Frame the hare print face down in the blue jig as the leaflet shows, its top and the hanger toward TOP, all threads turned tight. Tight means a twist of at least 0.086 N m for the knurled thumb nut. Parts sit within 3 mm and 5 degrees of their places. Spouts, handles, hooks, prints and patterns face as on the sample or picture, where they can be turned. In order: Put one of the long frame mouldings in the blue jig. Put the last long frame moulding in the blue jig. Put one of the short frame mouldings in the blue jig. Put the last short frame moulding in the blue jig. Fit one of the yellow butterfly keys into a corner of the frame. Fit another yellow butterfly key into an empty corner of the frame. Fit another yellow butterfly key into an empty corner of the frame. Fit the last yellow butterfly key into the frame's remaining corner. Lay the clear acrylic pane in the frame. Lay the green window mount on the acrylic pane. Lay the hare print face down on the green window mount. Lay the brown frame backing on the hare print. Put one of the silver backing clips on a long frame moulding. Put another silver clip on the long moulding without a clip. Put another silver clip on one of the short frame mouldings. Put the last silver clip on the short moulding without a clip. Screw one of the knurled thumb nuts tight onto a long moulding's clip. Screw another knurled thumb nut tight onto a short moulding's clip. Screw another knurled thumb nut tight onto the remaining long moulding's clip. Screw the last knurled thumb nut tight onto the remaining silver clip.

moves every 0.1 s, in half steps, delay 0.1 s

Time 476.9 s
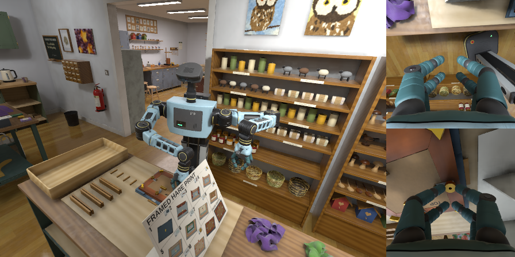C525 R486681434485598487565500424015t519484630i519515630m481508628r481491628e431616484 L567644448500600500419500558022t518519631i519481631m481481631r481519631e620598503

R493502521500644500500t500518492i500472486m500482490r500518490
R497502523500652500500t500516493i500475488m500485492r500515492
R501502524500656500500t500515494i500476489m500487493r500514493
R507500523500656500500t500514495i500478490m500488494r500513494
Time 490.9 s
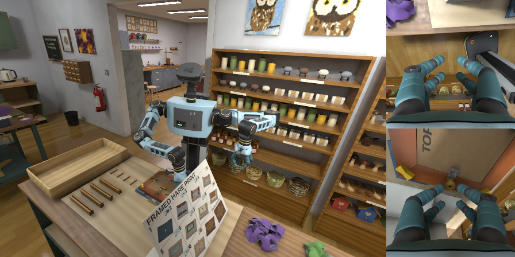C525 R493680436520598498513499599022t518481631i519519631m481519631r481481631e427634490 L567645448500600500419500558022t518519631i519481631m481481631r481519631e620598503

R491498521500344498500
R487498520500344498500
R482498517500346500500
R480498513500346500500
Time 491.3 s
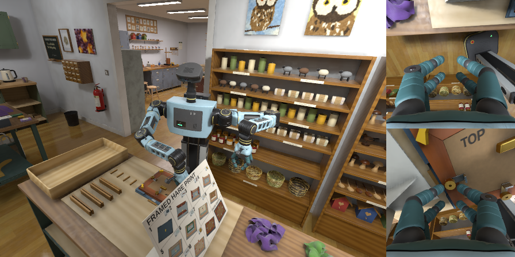C525 R492680440515598515432499573022t518481631i519519631m481519631r481481631e431628487 L567645448500600500419500558022t518519631i519481631m481481631r481519631e620598503

R479498509500346500500
R478498503500346500500
R480498499500346500500
R479498495500344500500
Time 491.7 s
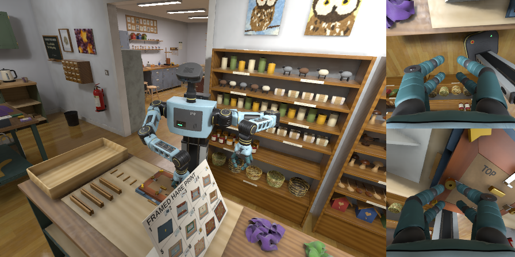C525 R489679441499598521400500495022t518481631i519519631m481519631r481481631e436623485 L567645448500600500419500558022t518519631i519481631m481481631r481519631e620598503

R481500491500344500500e510486497
R484498486500346500500
R490500485500346500500
R494498483500346500500
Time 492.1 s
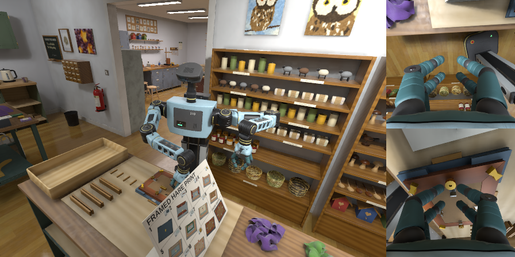C525 R485680439483598512440500420022t518481631i519519631m481519631r481481631e438620484 L567645448500600500419500558022t518519631i519481631m481481631r481519631e620598503

R496500482500346500500
R500502484500346500500
R504506485500358500500
R507508489500378500500
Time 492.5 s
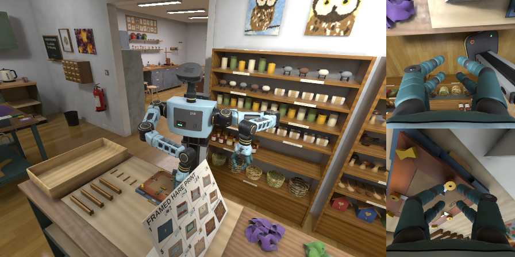C525 R485680436480598495523499403022t518481631i519519631m481519631r481481631e434617484 L567645448500600500419500558022t518519631i519481631m481481631r481519631e620598503

R505506493500412500500
R504502497500450500500
hold
hold
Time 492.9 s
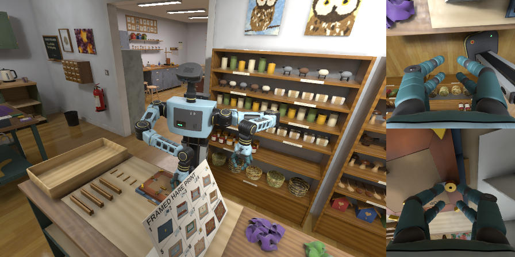C525 R486681434486598485572500431022t518481631i519519631m481519631r481481631e430615484 L567645448500600500419500558022t518519631i519481631m481481631r481519631e620598503

hold
hold
R498502502t500504501i500495500m500495500r500504501
R496504503500504500500r500504501
R495504505500526500500t501500500i500499500m500498500r500501500
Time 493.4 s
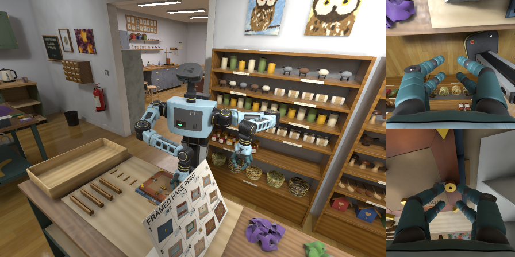C525 R486681433486598484574500432021t518482631i519518631m481518631r481481631e430615484 L567645448500600500418500558022t518519631i519481631m481481631r481519631e620598503

R493502507500556500500t500506497i500490496m500490496r500509496e520514499
R492502513500596500500t500511495i500481492m500483492r500517492
R493500519500626500500i500482492
R493498523500644500500t500512496i500482493m500489495r500511495
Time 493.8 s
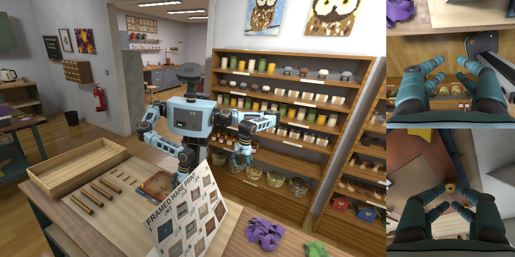C525 R485682434482598490547500411015t518484630i519515631m481506627r481493627e432617484 L567645447500600500419500558022t518519631i519481631m481481631r481519631e620598503

R497498525500650500500t500511496i500483493m500493497r500507497
R501498524500654500500
R507500521500654500500t500510497i500484494m500494498r500506498
R511498521500654500500t500509497i500485494m500495498r500505498
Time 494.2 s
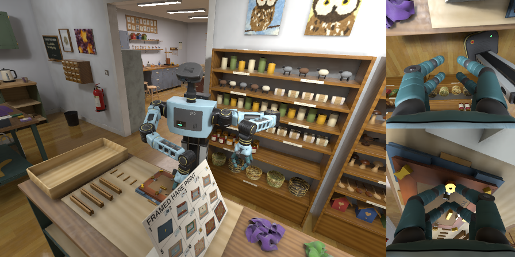C525 R485682438481598508464500407014t518485630i519515631m481505627r481493627e437620484 L567645448500600500419500558022t518519631i519481631m481481631r481519631e620598503

R513498518500654500500m500496498r500504498e505526505
R516500514500654500500t500508497i500487495m500497499r500503499
R517500510500654500500i500488495m500498499r500502499
R519498506500654500500t500507498i500489496
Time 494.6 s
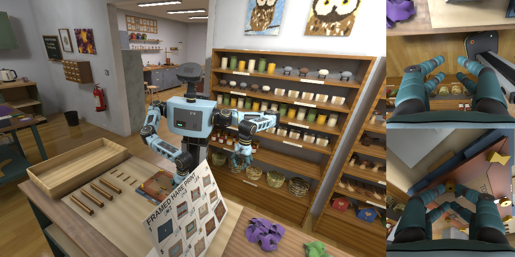C525 R487682441494598520405500467015t518485631i519515631m481506628r481493628e438623485 L567645447500600500419500558022t518519631i519481631m481481631r481519631e620598503

R518498502500654500500t500506498m500499499r500501499
R518500496500654500500i500489496r500501500
R515500492500654500500i500490496m500499500
R513500488500656500500e470534518
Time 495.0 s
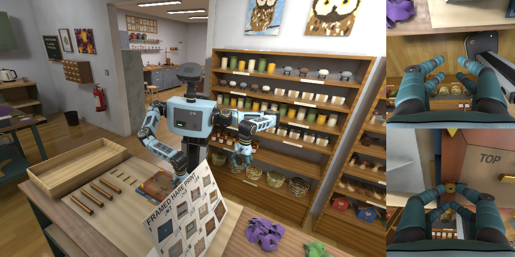C525 R491682440510598517414500551015t518484631i519515631m481506628r481492628e434627487 L567645447500600500419500558022t518519631i519481631m481481631r481519631e620598503

R510498486500656498500e472536518
R506500483500656498500e476534519
R502500484500654498500e482530517
R498500482500654500500e490526515
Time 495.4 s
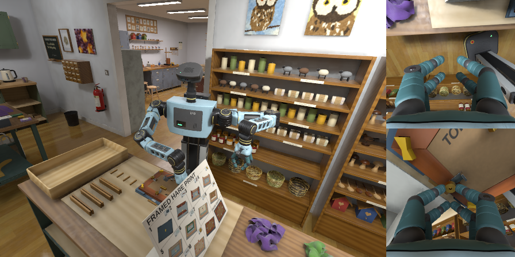C525 R493682437520598503485500599015t518484631i519515631m481506628r481492628e428633490 L567645448500600500418500558022t518519631i519481631m481481631r481519631e620598503

R494500483500654500500e498524512
R490498485500654498500e506524511
R486498488500656498500t501506498i500491497m500499499r500500499e515524510
R483500490500656498500
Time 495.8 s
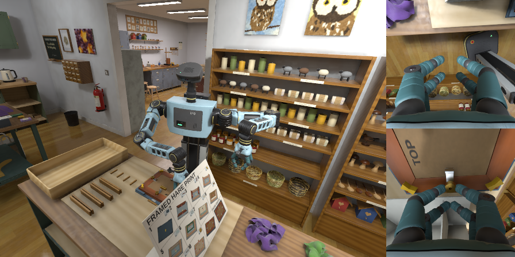C525 R492682434515598486566501575015t518484631i519515631m481506628r481492628e427637492 L567645448500600500418500558022t518519631i519481631m481481631r481519631e620598503

R481500494500652500500
R482500498500632500500i500490497r500502500
R484498502500608500500t500507498i500488496m500497499r500503499
R488498504500568500500r500504499
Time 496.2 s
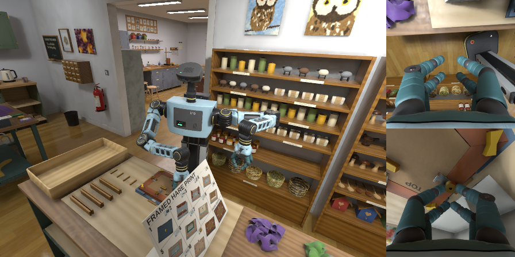C525 R489682432501598480600500504015t519484631i519516631m481506628r481492628e431640493 L567645448500600500419500558022t518519631i519481631m481481631r481519631e620598503

hold
R497500505498512500500m500498499r500502499
Rt500506498i500489496m500499500
Ri500490497r500501500
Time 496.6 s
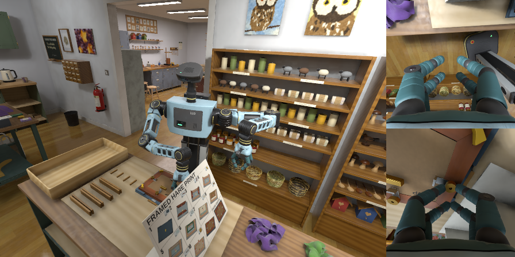C525 R488682432496598480598500481015t518485631i519515631m481506628r481492628e433641494 L567645447500600500419500558022t518519631i519481631m481481631r481519631e620598503

Rt500505498i500491497m500501500r500500501
Rt500503499i500495499m500500499r500500501
Rt501500500i500499500r500500499
Rt500498500i500502500m500501500r500498499
Rt500497500i500503500m500503501r500497500
Rr500497500
Rm500502500
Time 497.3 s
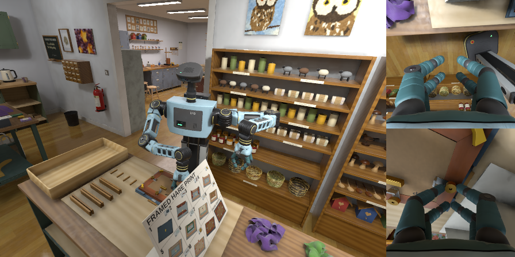C525 R488682433496598480598500481019t518482631i519518631m481508628r481490628e433641494 L567645448500600500419500558022t518519631i519481631m481481631r481519631e620598503

Rm500505501r500497501
hold
hold
Rr500499500
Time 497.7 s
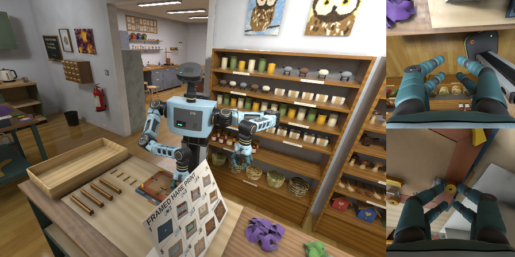C525 R488682433496598479598500481022t518481631i519519631m481512629r481488629e433641494 L567645448500600500418500558022t518519631i519481631m481481631r481519631e620598503

hold
R498498502
R500494502500486500500
R504486499500460500500
R510484501500424500500m500502500r500498500
R515486504500388500500m500503501r500496501
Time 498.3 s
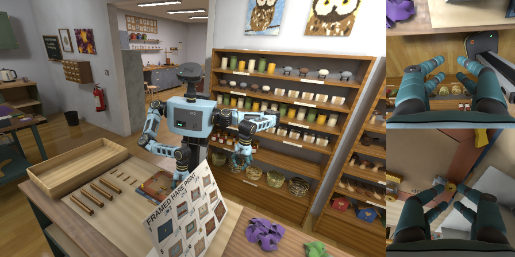C525 R488681432498598479600500493022t518481631i519519631m481513629r481487629e433641493 L567645448500600500419500558022t518519631i519481631m481481631r481519631e620598503

R515494508500364500500m500504502r500496502
R516496512500350500500m500504502r500496502
R514498516500346500500m500503501
R511498519500344500500e493480491
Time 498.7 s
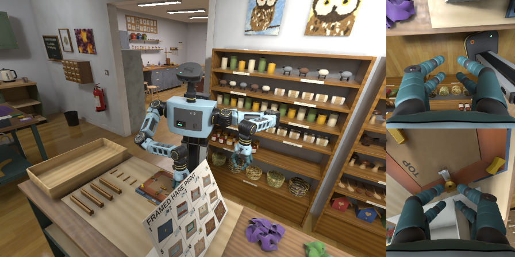C525 R492680433512598484578501563022t518481631i519519631m481517631r481482631e428637492 L567645448500600500419500558022t518519631i519481631m481481631r481519631e620598503

R507498521500344500500
R505498522500344498500r500499500
R499498522500344498500
R495498523500346500500
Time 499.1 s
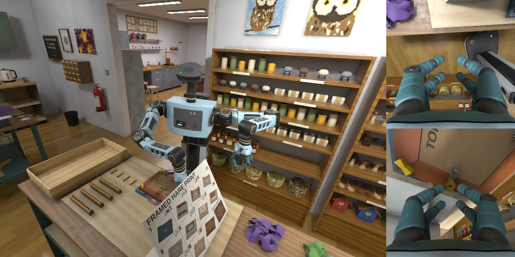C525 R493680437520598500501500600022t518481631i519519631m481519631r481481631e427634491 L567645448500600500419500558022t518519631i519481631m481481631r481519631e620598503

R489498522500346500500
R487498520500344500500
R482498515500344500500
R479498511500344500500e541474486
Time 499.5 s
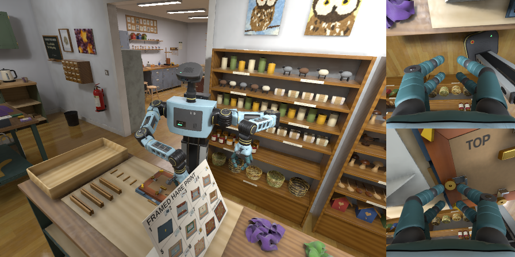C525 R492680440513598516424500565022t518481631i519519631m481519631r481481631e431628488 L567645448500600500419500558022t518519631i519481631m481481631r481519631e620598503

R479498507500344500500
R478498505500344500500
R480500499500344500500
R479502495500346500500
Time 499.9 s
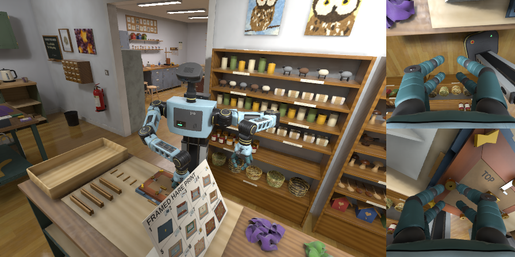C525 R488680441496598520402500482022t518481631i519519631m481519631r481481631e436624486 L567645448500600500419500558022t518519631i519481631m481481631r481519631e620598503

R483506492500358500500
R487506492500378500500
R493506493500412500500
R495502497500448500500
